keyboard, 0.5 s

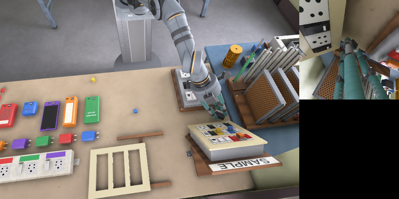R 302 710 338, 53 81 -25, -73 59 34, 33. Base. Camera 773, 0 87 49, 100 -1 0

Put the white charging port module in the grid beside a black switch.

> a71 r18 w9 q1 x9
